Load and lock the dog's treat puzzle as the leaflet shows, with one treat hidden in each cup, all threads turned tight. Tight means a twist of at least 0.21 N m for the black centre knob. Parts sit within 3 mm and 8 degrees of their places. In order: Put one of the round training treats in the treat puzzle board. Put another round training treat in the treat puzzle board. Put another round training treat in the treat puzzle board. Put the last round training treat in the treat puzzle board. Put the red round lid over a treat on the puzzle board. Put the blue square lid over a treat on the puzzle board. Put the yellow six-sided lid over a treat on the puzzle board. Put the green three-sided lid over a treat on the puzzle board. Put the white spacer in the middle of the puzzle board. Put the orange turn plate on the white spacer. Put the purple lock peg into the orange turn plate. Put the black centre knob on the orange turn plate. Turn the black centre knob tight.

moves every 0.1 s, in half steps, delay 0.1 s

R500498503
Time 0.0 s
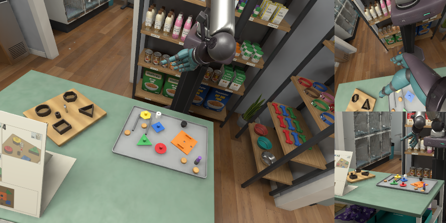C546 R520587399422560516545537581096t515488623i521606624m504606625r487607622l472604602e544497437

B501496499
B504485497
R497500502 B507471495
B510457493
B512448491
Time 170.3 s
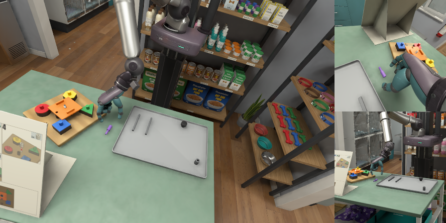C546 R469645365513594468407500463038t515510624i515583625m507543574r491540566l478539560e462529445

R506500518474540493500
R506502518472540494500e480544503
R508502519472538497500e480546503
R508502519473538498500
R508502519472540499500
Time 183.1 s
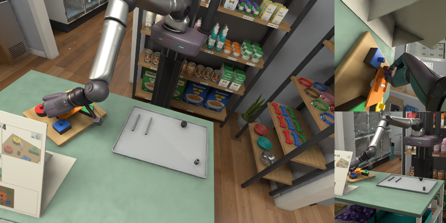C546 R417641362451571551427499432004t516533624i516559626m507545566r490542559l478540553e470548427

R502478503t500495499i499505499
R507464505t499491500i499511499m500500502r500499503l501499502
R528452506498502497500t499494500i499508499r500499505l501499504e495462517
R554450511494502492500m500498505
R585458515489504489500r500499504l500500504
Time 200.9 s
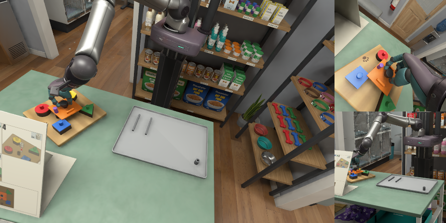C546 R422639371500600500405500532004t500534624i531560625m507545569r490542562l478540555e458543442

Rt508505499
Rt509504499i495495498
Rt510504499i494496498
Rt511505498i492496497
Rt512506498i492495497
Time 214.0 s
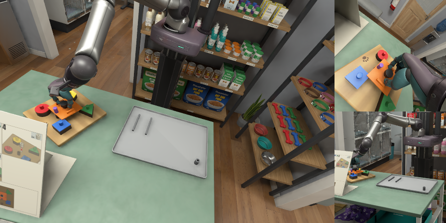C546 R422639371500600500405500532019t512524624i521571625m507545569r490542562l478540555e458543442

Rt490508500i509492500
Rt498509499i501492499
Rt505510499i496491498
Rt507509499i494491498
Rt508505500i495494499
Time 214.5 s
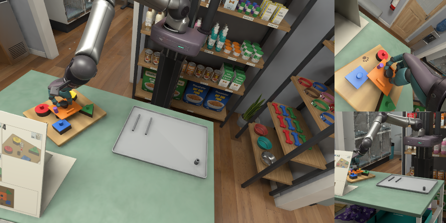C546 R422639371500600500405500532004t500534624i531560625m507545569r490542562l478540555e458543442

Rt508504500
Rt510504499i495495498
Rt510504499i493495498
Rt511505498i492495497
Rt512506498i492495497
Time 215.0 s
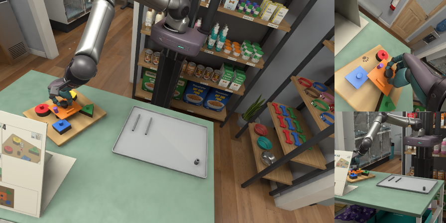C546 R422639371500600500405500532011t506529624i524565626m507545569r490542562l478540555e458543442

Rt511507498i493493498
Rt510508498i494492498
Rt508509498
Rt504499500i498501500
Rt502496500i499504500
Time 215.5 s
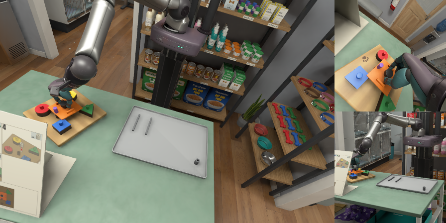C546 R422639372500600500405500532014t517527625i515567625m507545569r490542562l478540555e458543442

Rt500496500i500504500
Rt494498500i506502500
Rt487502500i513498500
Rt483506500i516494500
Rt487508499i512492499
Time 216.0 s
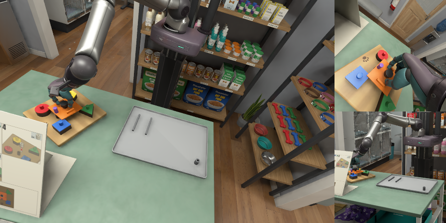C546 R422639371500600499405500532018t508525625i524570626m507545569r490542562l478540555e458543442

Rt495509499i505492499
Rt503509500i498491499
Rt507509499i495491498
Rt508506500i495494499
Ri495495498
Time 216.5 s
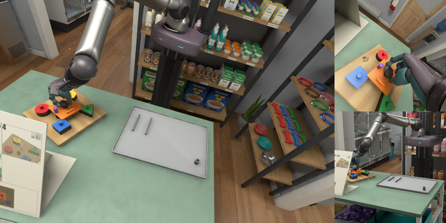C546 R422639371500600500405500532004t501534624i531560625m507545569r490542562l478540555e458543442

Rt508504499i494495498
Rt510504499i494495498
Rt511504499i493495498
Rt512505498i492495497
Rt512507498i492494497
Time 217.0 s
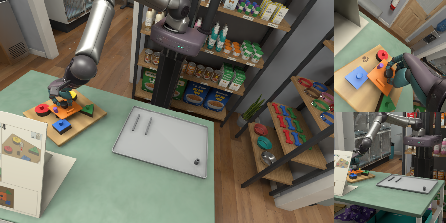C546 R422639371500600500405500532011t508529625i523565625m507545569r490542562l478540555e458543442

Rt511508498i493493498
Rt509509498
Rt504508498
Rt503503499i500496499
Rt502497499i499502499
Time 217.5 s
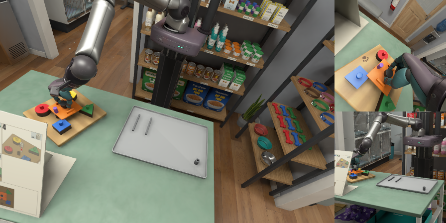C546 R422639372500600500405500532014t516527625i515567625m507545569r490542562l478540555e458543442

Rt503496500i499504500
Rt501497500i499503500
Ri500502500
Rt499499500
Rt498500500i501500500
Rt499500500i500499500m500500501l500500501
Rt499500500m500499504r500498503l501499503
Rt498500500m499499505r500498504
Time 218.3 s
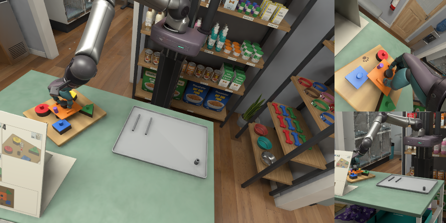C546 R422639371500600500405500532020t517523624i515571625m507545569r490542562l478540556e458543442

Rt498504500i500496500l501499503
Rt499505500
Rt500505500i500496500m500500501l500500501
Rt499500500i501500500
Rt500504499i501496499m500500499r500500499l500500499
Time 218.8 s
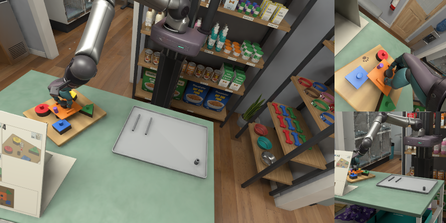C546 R422639371500600500405500532015t515526625i516569625m506543574r490540566l479539560e458543442

Rt501507498i501493498m500500497r500500497l500500497
Rl501500497
Rm500500497r500500497
Rm500500497r500500497l501501498
Ri500494499m500500497l500500498
Rm500500497r500500497l500500498
Rm500500497l500500498
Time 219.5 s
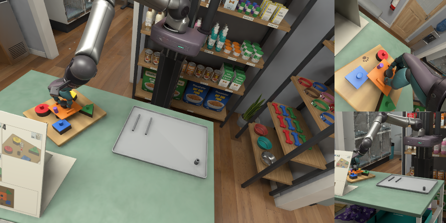C546 R422639371500600500405500532014t515527624i516568625m506543569r490540561l479540555e458543442

hold
Rm500501498r500501498l500501499
hold
hold
Rr499501499l500501499
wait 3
Rt500504499i500496499m500500501r500500501l500500501
Rt500496500i500504500m500500502r500499502l500499502
Rt499495500i502505500m500500503r500499503
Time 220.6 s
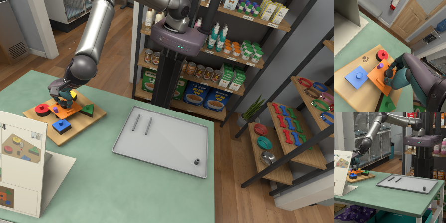C546 R422639371500600500405500532014t515527624i515568625m506544565r490542557l478541552e458543442

Rt493497500i507503500m500500503l501500502
Rt487502500i513498500r500500502l501500502
Rt484507500i515493500m500500502r500500502
Rt489509500i511492500m500500502
Rt496509500i503492500r500500501l500500501
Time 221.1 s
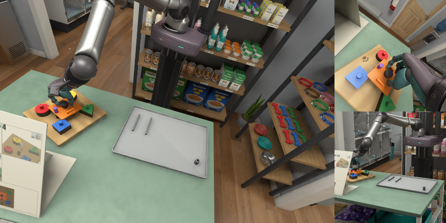C546 R422639371500600500405500532016t502526624i529569625m506544569r490541561l479540556e458543442

Rt504509500i497491499m500500501r500500501
Rt507509499i494491498m500500501
Rt507505500r500500501
Rt507504500i495495499l501500501
Rt508503499i495496498
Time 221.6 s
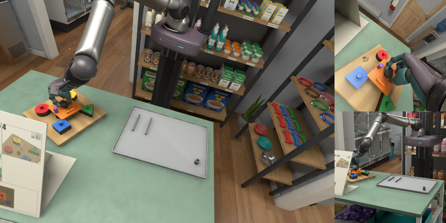C546 R422639371500600500405500532004t500534624i530561625m506544571r490541563l478540557e458543442

Rt510503499i494496498
Rt511503499i493496498m500500501
Rt512504499i492496498
Rt512506498i492495498
Rt511507498i493493498
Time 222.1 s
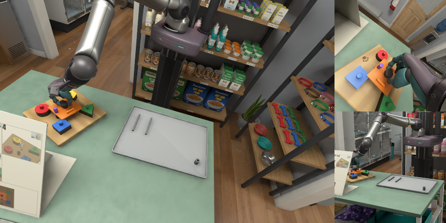C546 R422639372500600500405500532012t508528624i521566625m506544572r490541563l479540557e458543442

Rt509508498
Rt505499500i498501500
Rt502496500i499504500
R501498502t501495500i499505500r500500501
Rt496497500i504503500
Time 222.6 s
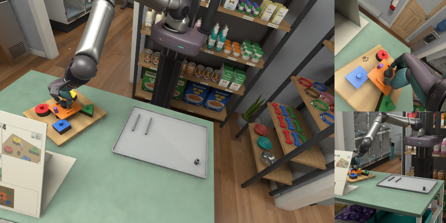C546 R422639371500600499405500532018t517525624i514570625m506544572r490541563l479540557e458543442

Rt488501500i511500500
Rt483506500i516495500
Rt484509499i515492499
Rt492509499i507492499
Rt501509500i499491499
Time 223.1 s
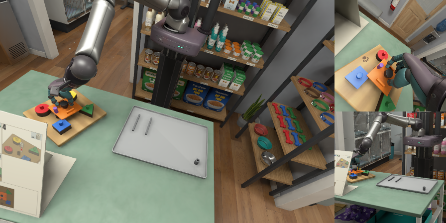C546 R422639371500600499405500532013t499528624i531567625m506544572r490541564l479540557e458543442

Rt506509500i494491499
Rt508506500i495493499
hold
Rt508503499i495495498
Rt509503499i494496498
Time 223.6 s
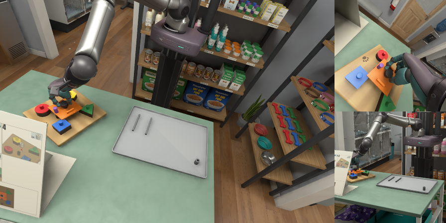C546 R422639371500600500405500532003t500535624i530561625m506544572r490541564l479540557e458543442

Rt511503499i493496498
Rt511504499i492496498
Rt512505498i492495498
Rt511506498i493494498
Rt510508498i495493498
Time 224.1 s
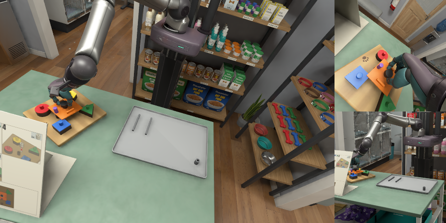C546 R422639372500600500405500532012t509529624i520567625m506544572r490541564l479540557e458543442

Rt506500500i497501500
Rt503498500i498503500
Rt502495500i499505500
Rt499496500i501504500
Rt491498500i507501500
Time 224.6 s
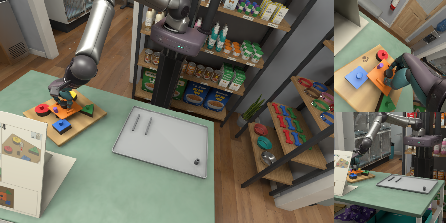C546 R422639371500600499405500532018t516525624i514570625m506544572r490541564l479540557e458543442

Rt484504500i514496500
Rt482508500i516492500
Rt489509499i511492499
Rt498509499i502492499
Rt505510499i496491498
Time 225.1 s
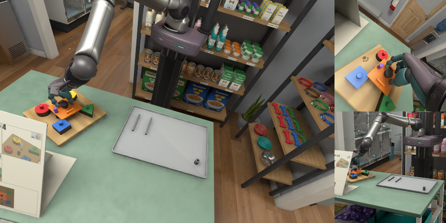C546 R422639371500600500405500532009t497531624i533564625m506544572r490541564l479540557e458543442

Rt507509499i494491498
Rt508505500i496494499
Rt508503500i496495499
Rt509503500i495496499
Rt510503499i493496498
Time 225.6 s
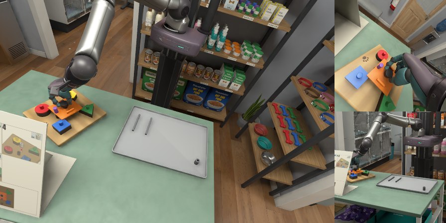C546 R422639371500600500405500532004t500534624i530561625m506544572r490541564l479540557e458543442

Rt511503499i492496498
Rt512504498i492496497
Rt512506498i493494498
Rt510507498i494493498
Rt509508498
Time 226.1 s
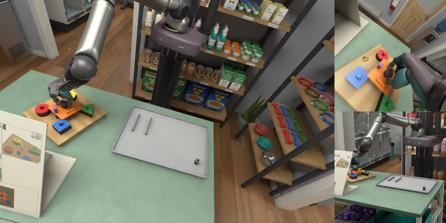C546 R422639372500600500405500532013t511528624i518567625m506544572r490541564l479540557e458543442

Rt505499500i498502500
Rt503496500i499505500
Rt501496500
Rt494497500i504503500
Rt486501500i512498500
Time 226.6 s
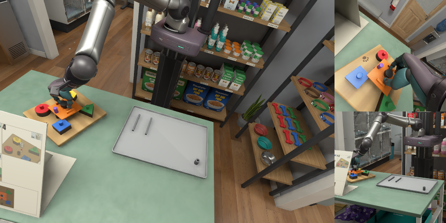C546 R422639371500600499405500532019t517524624i514572625m506544572r490541564l479540557e458543442

Rt482506500i516494500
Rt485508500i514492500
Rt495509499i506492499
Rt503510499i498491498
Rt507510499i494490498
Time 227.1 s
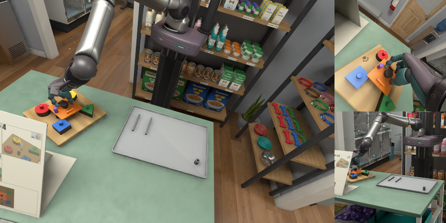C546 R422639371500600500405500532009t496530624i533564625m506544572r490541564l479540557e458543442

Rt508505500i495494499
hold
Rt508503500i495496499
Rt509503499i494496498
Rt511503499i493496498
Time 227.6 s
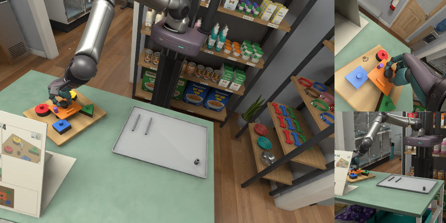C546 R422639371500600499405500532005t501533624i529562625m506544572r490541564l479540557e458543442

Rt512504499i493496498
Rt512505498i492495498
Rt512507498i493494498
Ri495493498
Rt505500500i497501500
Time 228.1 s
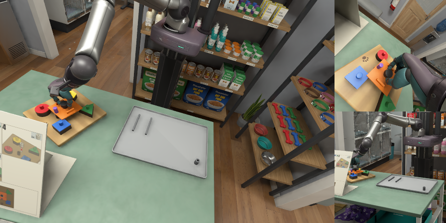C546 R422639372500600500405500532013t512527624i518567625m506544572r490541564l479540557e458543442

Rt503497500i498504500
Rt502495500i499505500
Rt498496500i502503500
Rt489499500i509500500
Rt483505500i515495500
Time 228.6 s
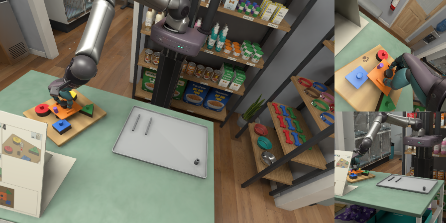C546 R422639371500600500405500532021t515523624i516572625m506544572r490541564l479540557e458543442

Rt483509500i516492500
Rt491509499i509492499
Rt500509499i501492499
Rt506509499i495491498
Rt507508499i494491498
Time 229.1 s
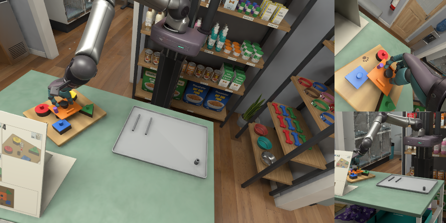C546 R422639371500600500405500532004t498534624i532561625m506544572r490541564l479540557e458543442

Rt507504500i495495499
Rt508503500
Rt509503499i495496498
Rt510503499i493496498
Rt511504499i492496498
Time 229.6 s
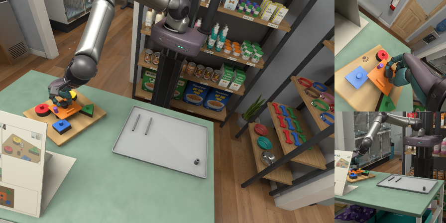C546 R422639372500600500405500532007t502532624i528563625m506544572r490541564l479540557e458543442

Rt512505499i492495498
Rt512506498i493494498
Rt510507498i495493498
hold
Rt503498500i498502500
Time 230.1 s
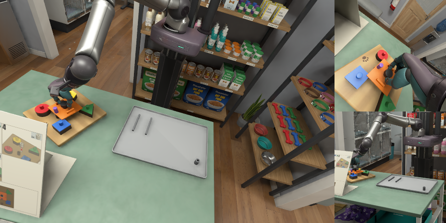C546 R422639372500600500405500532013t513527624i516567625m506544572r490541564l479540557e458543442

Rt503495500i499505500
Rt501496500
Rt493498500i506503500
Rt485502500i513498500
Rt482507500i516493500
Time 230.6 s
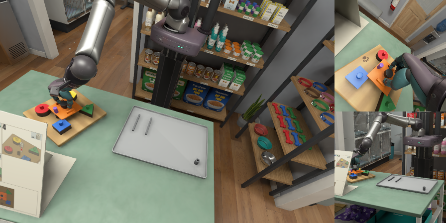C546 R422639371500600499405500532020t515523624i516572625m506544572r490541564l479540557e458543442

Rt487509500i512491500
Rt496509499i504492499
Rt504510499i497491498
Rt508510499i495491498
Rt507505500i495494499
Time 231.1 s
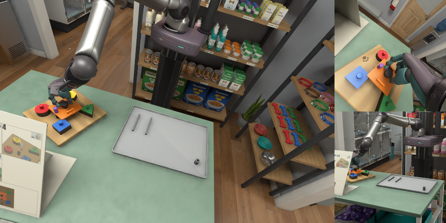C546 R422639371500600500405500532003t498534624i531561624m506544572r490541564l479540557e458543442

Rt507503500
Rt509503499i495496498
Rt510503499i494496498
Rt511503499i493497498
Rt512504498i492496498
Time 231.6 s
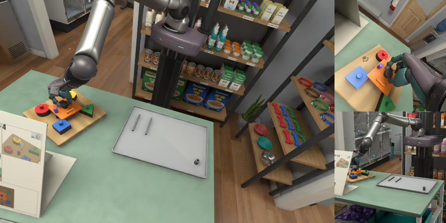C546 R422639372500600500405500532007t503532624i527563625m506544572r490541564l479540557e458543442

Rt512506498i492495498
Rt511507498i493493498
Rt509508498
Rt505499500i498501500
Rt503496500i499504500
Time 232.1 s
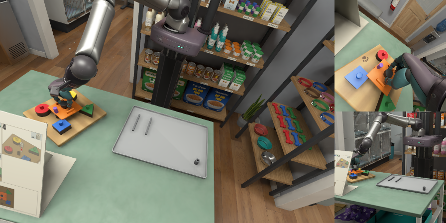C546 R422639372500600500405500532014t514527624i515567625m506544572r490541564l479540557e458543442

Rt501496500i499505500
Rt496497500i503503500
Rt488500500i511500500
Rt483505500i516495500
Rt484509500i515492500
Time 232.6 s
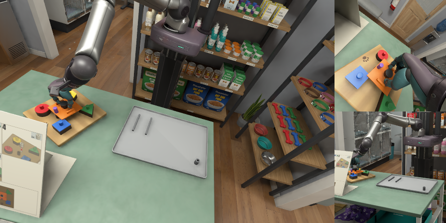C546 R422639371500600499405500532020t512523624i519572625m506544572r490541564l479540557e458543442

Rt492509500i507492500
Rt501510499i499491499
Rt507510499i495491498
Rt508506499i495493498
Rt507504500
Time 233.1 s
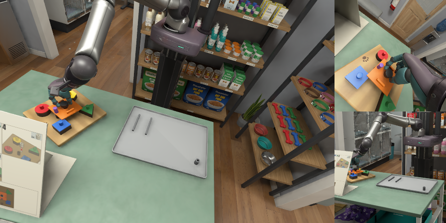C546 R422639371500600500405500532003t499535624i531561625m506544572r490541564l479540557e458543442

Rt508503500i495496499
Rt509503499i494496498
Rt511503499i493497498
Rt511504499i492496498
Rt512505498i492495498
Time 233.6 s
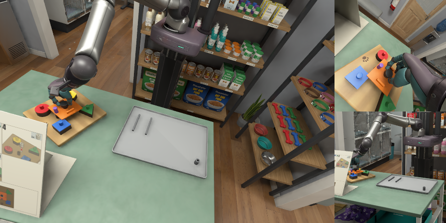C546 R422639371500600500405500532008t503531624i526564625m506544572r490541564l479540557e458543442

Rt512506498i493494498
Ri495493498
Rt506500500i496501500
Rt504497500i498503500
Rt504495500i499505500
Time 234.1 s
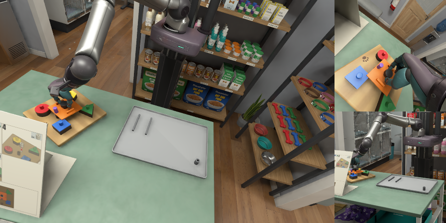C546 R422639372500600500405500532015t514526624i515568625m506544572r490541564l479540557e458543442

Rt499496500i501504500
Rt491499500i507501500
Rt484504500i514496500
Rt483508500i517492500
Rt489509500i511492500
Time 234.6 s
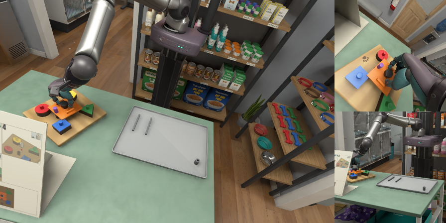C546 R422639371500600500405500532017t504525625i526570625m506544572r490541564l479540557e458543442

Rt498509499i502492499
Rt505510499i496491498
Rt507509499i494491498
Rt507504500i495494499
Rt507503500i495495499
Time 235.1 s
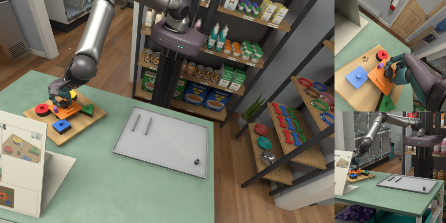C546 R422639371500600500405500532002t499535624i531561625m506544572r490541564l479540557e458543442

Rt509503499i495496498
Rt510503499i494497498
Rt512503499i493497498
Rt513504499i492496498
Rt513505498i492495498
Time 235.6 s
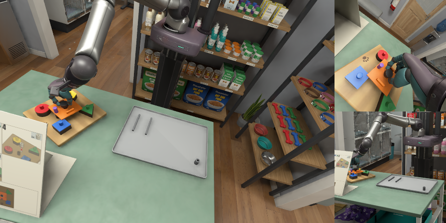C546 R422639371500600499405500532008t503531624i525565625m506544572r490541564l479540557e458543442

Rt512506498i493494498
Rt511507498
Rt508497500i497502500
Rt508495500i499505500
Rt505495500i499505500
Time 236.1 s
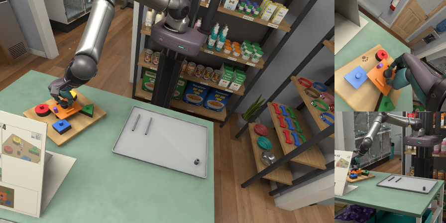C546 R422639372500600500405500532015t514526624i515568625m506544572r490541564l479540557e458543442

Rt496497500i505503500
Rt487501500i512499500
Rt482506500i516494500
Rt485509500i514492500
Rt494509500i506492499
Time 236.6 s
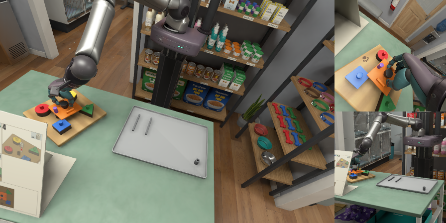C546 R422639371500600500405500532017t504525624i527570625m506544572r490541564l479540557e458543442

Rt503510500i498491499
Rt507510500i494491499
Rt508505500
Ri495495499
Rt508503500i495496498
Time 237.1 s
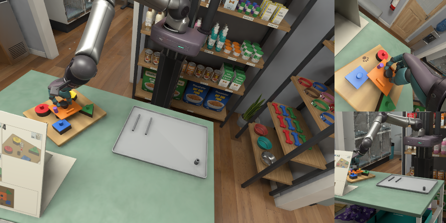C546 R422639371500600499405500532003t500535624i530561625m506544572r490541564l479540557e458543442

Rt509503499i494496498
Rt511503499i493497498
Rt513503499i492497498
Rt514504499i492496498
Rt514505499i493494498
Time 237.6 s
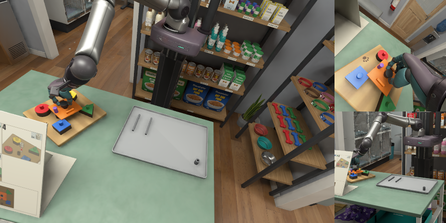C546 R422639372500600500405500532008t503532623i523565625m506544572r490541564l479540557e458543442

Rt514505499
Rt511505499i498494499
Rt509500500i499499500
Rt506494500i498506500
Rt506492500i499508500
